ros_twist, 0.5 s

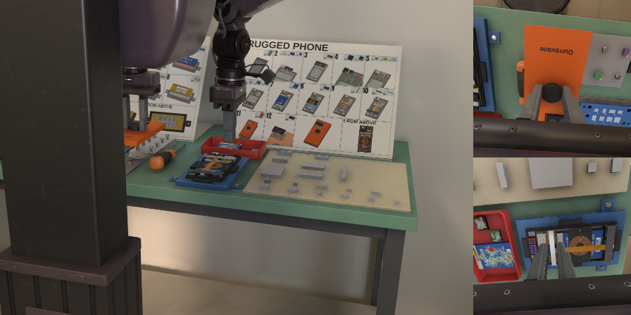R 457 -76 932, 0 0 -100, -100 1 0, 13. L 413 136 951, 0 0 -100, 0 100 0, 28. Base. Camera -723 -377 1283, 92 22 -31, 24 -97 2

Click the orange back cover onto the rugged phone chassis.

right_twist: {linear: {x: -0.022, y: -0.213, z: 0.024}, angular: {x: 0.00, y: 0.00, z: 0.00}}
right_gripper: {position: 0.013}
left_twist: {linear: {x: 0.010, y: -0.212, z: -0.011}, angular: {x: 0.00, y: 0.00, z: 0.00}}
left_gripper: {position: 0.000}
cmd_vel: {linear: {x: 0.000, y: 0.000}, angular: {z: 0.000}}
